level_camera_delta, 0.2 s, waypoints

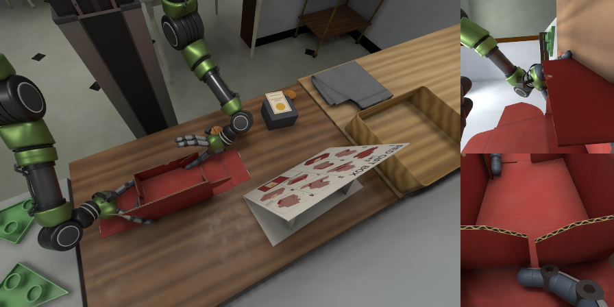R -279 721 193, 77 57 29, 38 -4 -93, 107, tips 0 -89 139, 12 83 142, -12 -12 129. L -139 649 334, -92 0 -40, 7 99 -15, 126, tips 0 75 146, 12 -74 147, -12 -74 147. Base. Camera 736, 3 88 47, 100 -3 0

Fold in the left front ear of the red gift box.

R501505501499501500485t500512507i500486506m500502503 L528497485501500501484t500488500i500512500m500512500 B500500500
